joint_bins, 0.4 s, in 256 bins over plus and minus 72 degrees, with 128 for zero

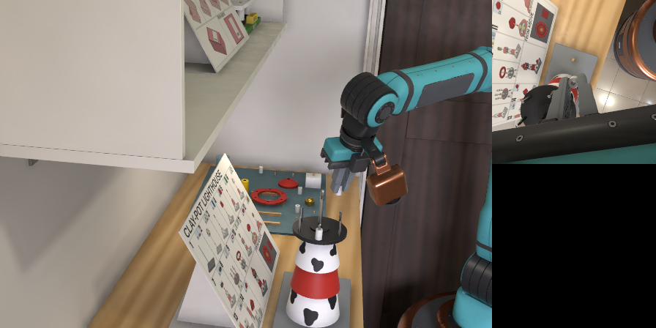R joints -71 2 91 -19 94 -73, 323 534 1045, 28 -21 -94, -59 -81 0, 12. Camera -151 1630 1557, 51 -78 -37, -83 -56 3

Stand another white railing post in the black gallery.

120 138 116 129 132 135 0
